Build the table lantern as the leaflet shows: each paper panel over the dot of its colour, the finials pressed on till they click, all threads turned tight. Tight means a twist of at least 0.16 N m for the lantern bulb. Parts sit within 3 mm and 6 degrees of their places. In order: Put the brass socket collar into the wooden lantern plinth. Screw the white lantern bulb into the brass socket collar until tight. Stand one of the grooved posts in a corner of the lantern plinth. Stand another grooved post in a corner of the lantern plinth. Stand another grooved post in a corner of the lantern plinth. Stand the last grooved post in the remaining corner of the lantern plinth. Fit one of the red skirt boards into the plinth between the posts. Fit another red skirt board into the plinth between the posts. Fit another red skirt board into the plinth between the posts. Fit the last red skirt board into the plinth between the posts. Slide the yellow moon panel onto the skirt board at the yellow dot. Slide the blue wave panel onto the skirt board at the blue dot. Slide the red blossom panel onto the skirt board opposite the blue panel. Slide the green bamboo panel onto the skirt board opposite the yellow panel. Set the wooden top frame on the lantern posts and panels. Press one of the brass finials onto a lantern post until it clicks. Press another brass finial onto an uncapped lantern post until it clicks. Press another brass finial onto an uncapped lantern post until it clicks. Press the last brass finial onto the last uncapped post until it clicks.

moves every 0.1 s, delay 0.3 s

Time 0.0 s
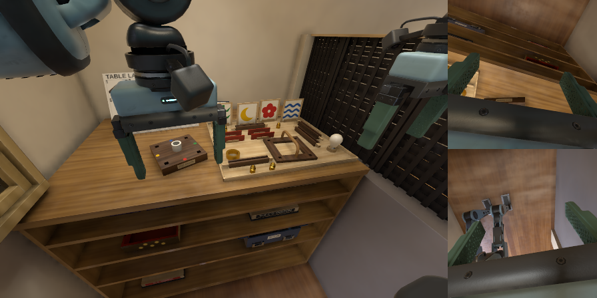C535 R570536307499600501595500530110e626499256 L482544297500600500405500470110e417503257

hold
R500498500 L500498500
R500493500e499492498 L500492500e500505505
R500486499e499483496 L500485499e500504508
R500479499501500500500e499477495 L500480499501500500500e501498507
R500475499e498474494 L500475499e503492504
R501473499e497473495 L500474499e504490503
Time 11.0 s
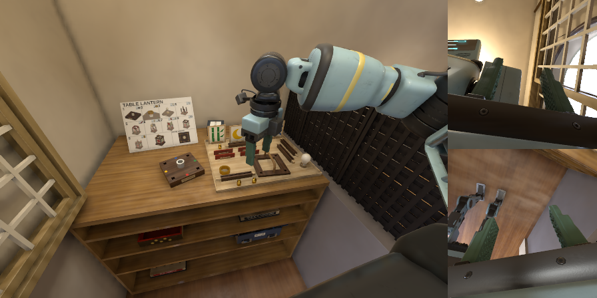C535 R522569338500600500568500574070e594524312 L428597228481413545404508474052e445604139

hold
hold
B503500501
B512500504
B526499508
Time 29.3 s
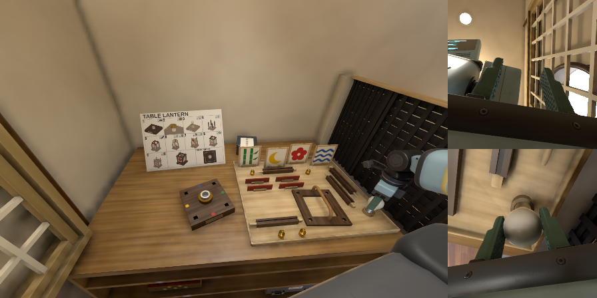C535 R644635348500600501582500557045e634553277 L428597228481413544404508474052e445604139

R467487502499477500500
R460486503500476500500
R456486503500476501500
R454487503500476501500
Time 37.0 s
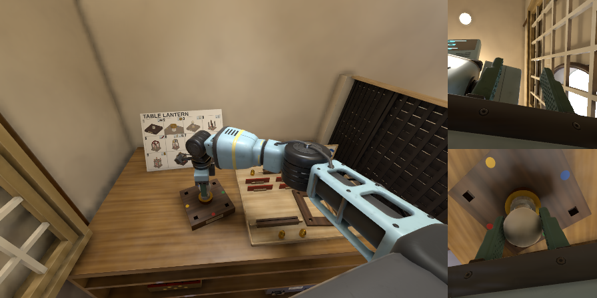C535 R479627359499600500503500600045e546563320 L428597227481413545404508474052e445604139

R502502497500533499500
R502502497500522499500
R502502496500515499500
R502502496500513499500
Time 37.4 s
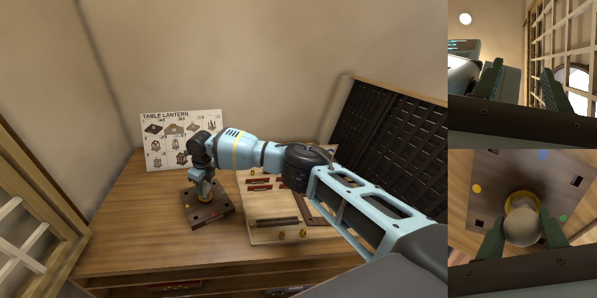C535 R479627359498600500558501581045e546564320 L428597227481413545404508474052e445604138

R502502496500513499500
R501502496500513499500
R501502496500513499500
R501502496500513499500
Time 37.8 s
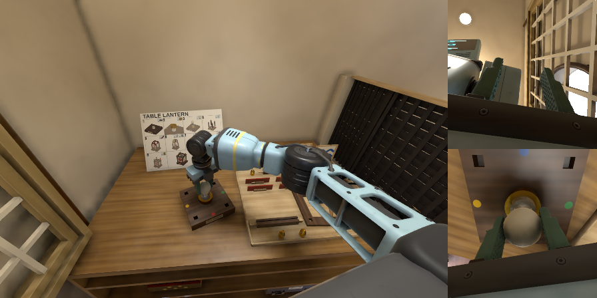C535 R479627359498600500578501562045e546565320 L428597227481413545404508474052e445604138

R501502496500520499500
R501502496500530499500
R501502496500537499500
R501502495499539499500
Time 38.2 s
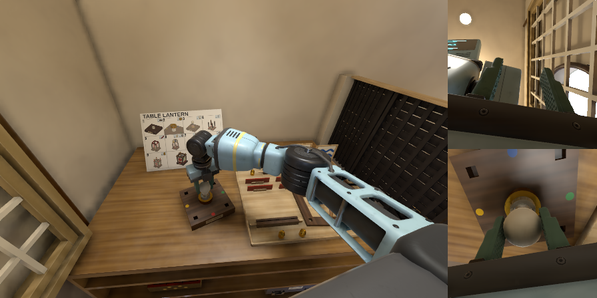C535 R479627359498600500589502545045e546566320 L428597227481413545404508474052e445604138

R500502495499539499500
R500501495499539499500
R500501495499539499500
R499502495499539499500
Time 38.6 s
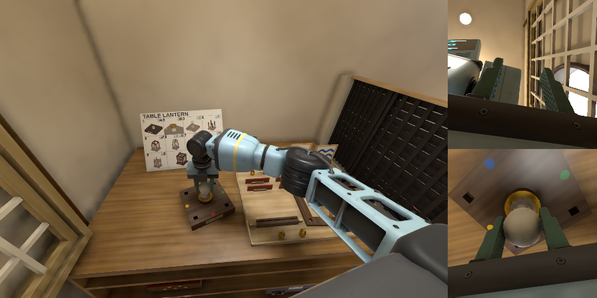C535 R480627359498600501600502495045e546567320 L428597227481413545404508474052e445604138

R499502495499539500500
R499501496499539500500
R498501496499539500500
R498502496499539500500
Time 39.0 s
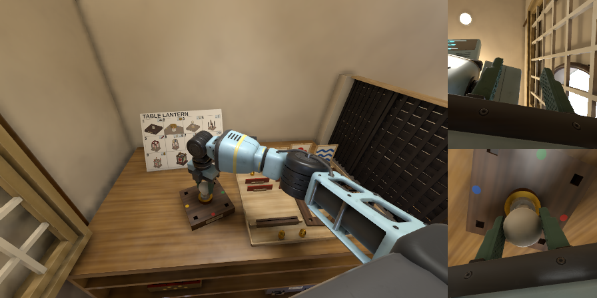C535 R480627359499600501580502440045e546569319 L428597227481413545404508474052e445604138

R498502496499540500500
R498501497499536500500
R497501497499521500500
hold
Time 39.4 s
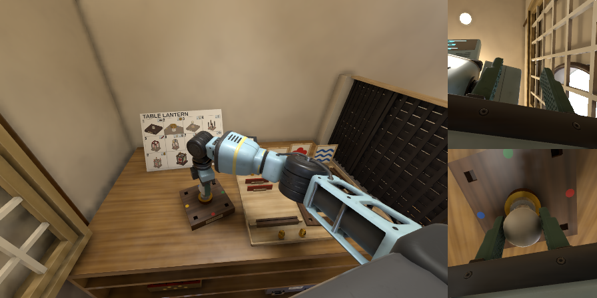C535 R480627359499600501533501406045e546572319 L428597227481413545404508474052e445604139

hold
R499500500500500500500
hold
hold
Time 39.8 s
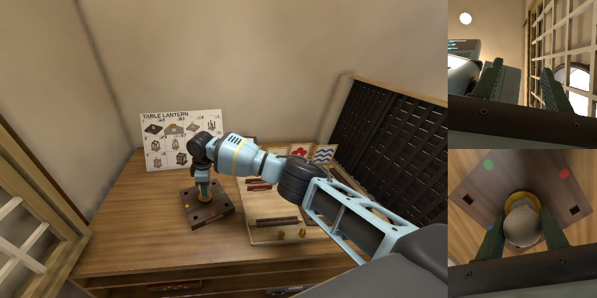C535 R480627359499600501500501400045e545573318 L428597227481413544404508474052e445604139

hold
R499500500
R500500500500500500500
hold
hold
hold
R500500500500500500510
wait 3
R500501500499493500500
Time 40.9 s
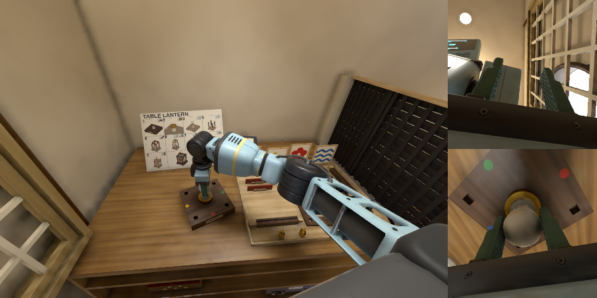C535 R480627359499600501499501400049e546573318 L428597227481412544404508474052e445604139

R499501499499475500500
R498501498500458500500
R498500498500450500500
R499500499499448500500
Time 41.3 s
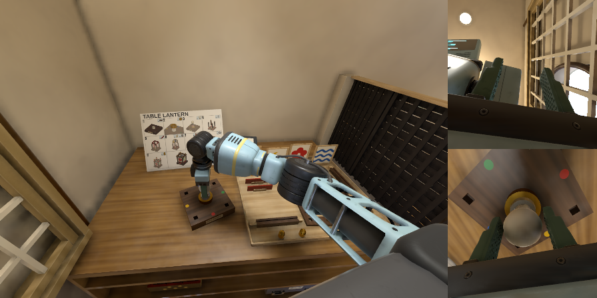C535 R480627359499600500503500400055e546573318 L428597227481413544404508474052e445604139

R500500500499448500500e501493502
R500501500500448500500
R501500500500449500500
R500500500499449500500
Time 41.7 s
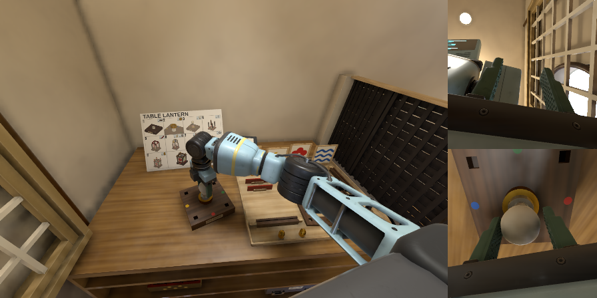C535 R480627358499600500566500425055e545572319 L428597227481413544404508474052e445604139

R500500500499448500500
R499500500500448500500e501494502
R500500500500448501500
R500500500500448500500
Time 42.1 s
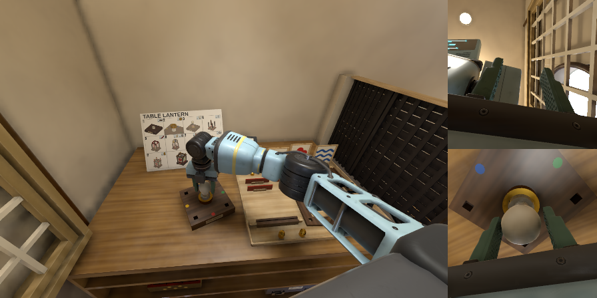C535 R480627358499600500600501492055e546570319 L428597227481413544404508474052e445604139

R501500500500448500500
R500500500500448500500
R500500500500448500500e499494501
R500500500499448500500
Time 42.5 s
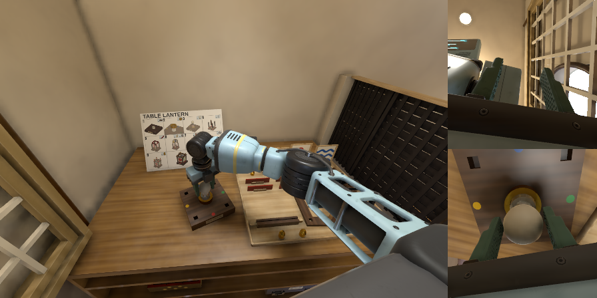C535 R480627358499600500577501564055e546568320 L428597227481413545404508474052e445603138

R500499501500448500500
R500502500500448500500
R500500500500448500500
R500500500500449500500e500495501
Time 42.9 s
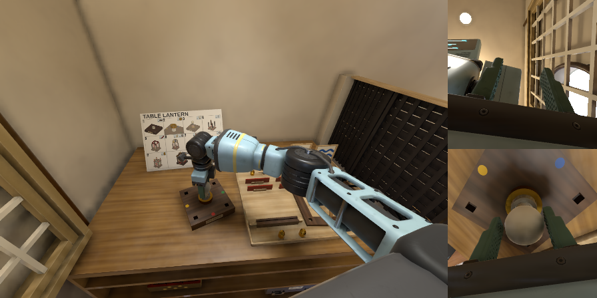C535 R480627359499600500510500600055e546566320 L428597228481412544404508474052e445604139

R500500500500448500500
R500500500500448500500
R500500500500448500500
R500500500500448500500
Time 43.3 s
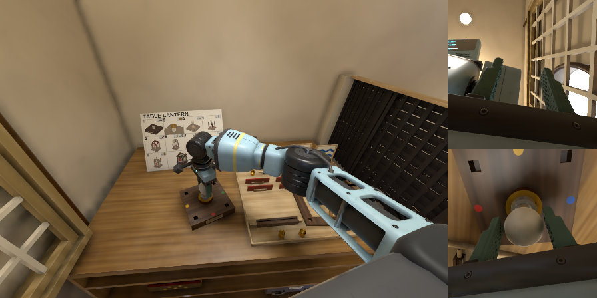C535 R479627358499600500438499578055e546566320 L428597228481413544404508474052e445604139

R500500500500448500500e500495501
R500500500500448500500
R500499500500448500500
R501500500500453500500
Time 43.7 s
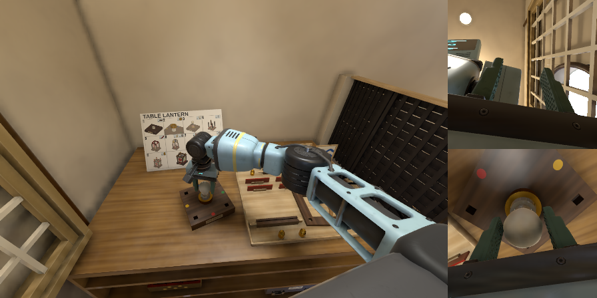C535 R479627358499600500401499512055e546565320 L428597228481413544404508474052e445604139

R501500500500472500500
hold
hold
R500500500500500500460
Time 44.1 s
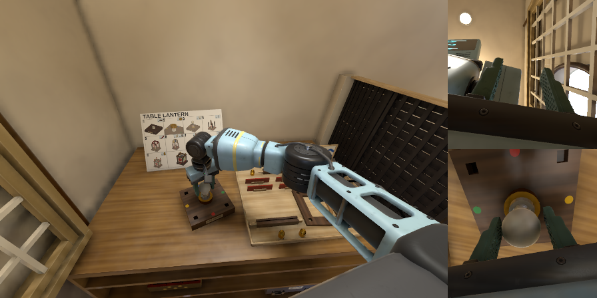C535 R480627358499600500419499441055e546564321 L428597228481413544404508474052e445604139

R500500500500500500460
R500500500500500500460
R499500499499500500460
R499500500499500500490
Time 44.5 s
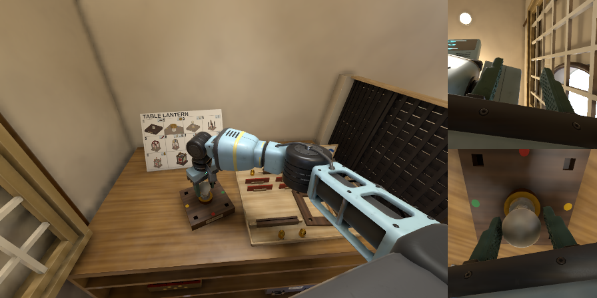C535 R480627358499600500425500434054e547564321 L428597228481413544404508474052e445604139

R499500500500500500490
R499500500500500501490
hold
hold
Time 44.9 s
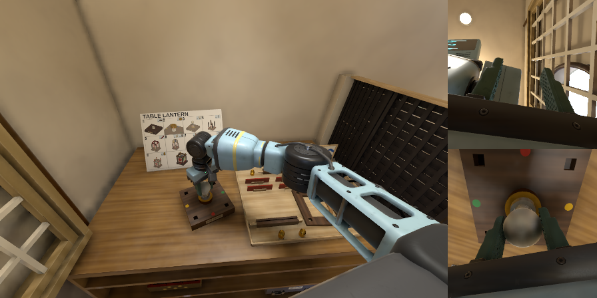C535 R480627359499600500425500434044e546564321 L428597228481413544404508474052e445604139

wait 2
R498500500500504500500
R498501500500518500500
R499502500500533501500
R499503500500539501500
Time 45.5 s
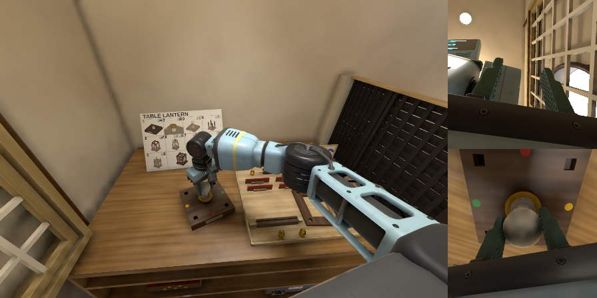C535 R480627359499600500424500435044e546564321 L428597228481413544404508474052e445604139

R499502500500540500500
R499502500500541500500
R499502500500541500500
R500502500501541500500
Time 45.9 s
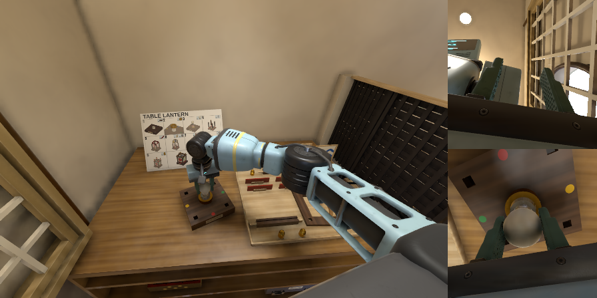C535 R480627359499600500403499476044e546565321 L428597228481412544404508474052e445604139

R500502500501536500500
R500502500500526500500
R501502500500518500500
R501502500500515500500
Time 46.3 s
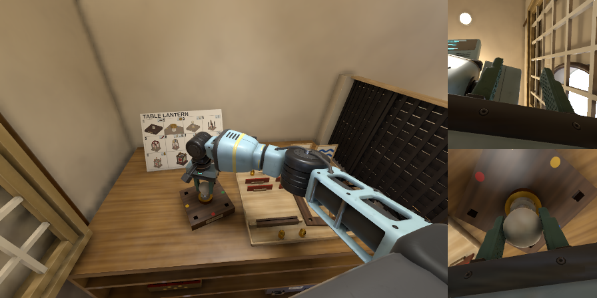C535 R479627359499600500406499534044e546567320 L428597228481413545404508474052e445604139

R501502500500514500500
R501502500500514500500
R501502500500513500500
R501502500500513500500
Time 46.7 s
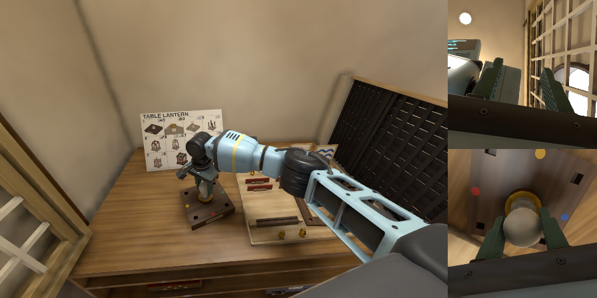C535 R479627359499600500419499558044e546568320 L428597228481413545404508474052e445604139

R501502499500520500500
R501502499500531500500
R502502499500538500500
R502502499500540500500
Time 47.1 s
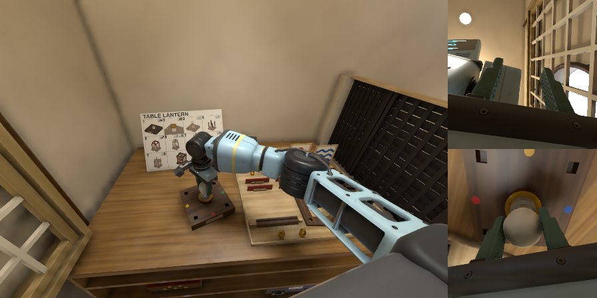C535 R479627359499600500432499573044e546568320 L428597228481413545404508474052e445604139

R502502499500541500500
R502502499500541500500
R502502498500541499500
R502503498500540499500
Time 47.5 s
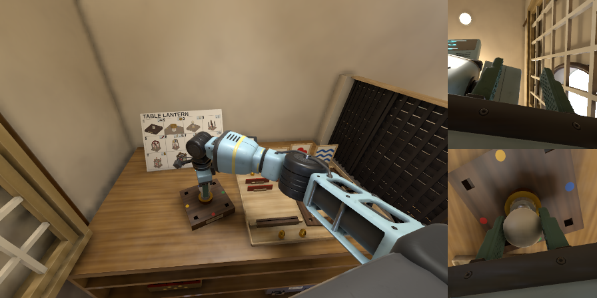C535 R479628359499600500480500598044e546570319 L428597227481413545404508474052e445604139

R502503497500540499500
R502502497500541499500
R502502497500539499500
R502503496500529499500
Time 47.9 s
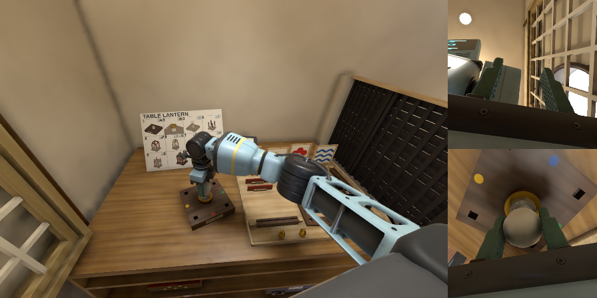C535 R479628359498600500539501592044e545572318 L428597227481413545404508474052e445604139

R502502496500519499500
R502502496500514499500
R501503496500513499500
R501502496500514499500
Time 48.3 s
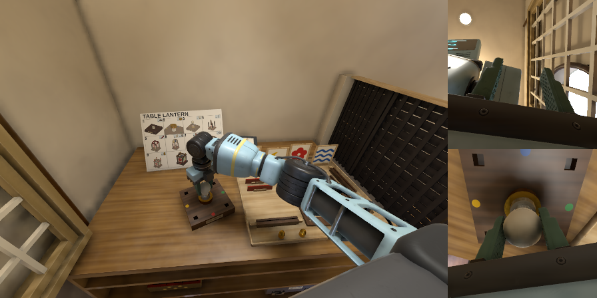C535 R479628359498600500577501563044e545574318 L428597227481413545404508474052e445604138

R501503496499514499500
R501503495499513499500
R501502495499517499500
R501503495499528499500
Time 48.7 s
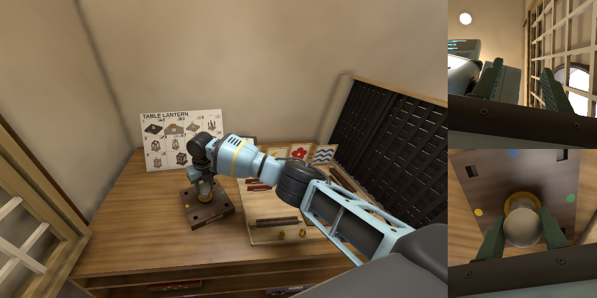C535 R479628359498600501588501547044e545575317 L428597227481413545404508474052e445604138

R501503495499537499500
R500502495499540499500
R500502495499540499500
R500502495499540499500
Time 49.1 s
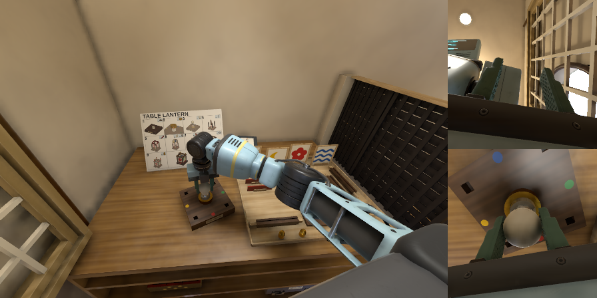C535 R479628359498600501599502515044e545576317 L428597227481413545404508474052e445604138

R499502495499540499500
R499502495499540500500
R499502495499540500500
R498502495499541500500
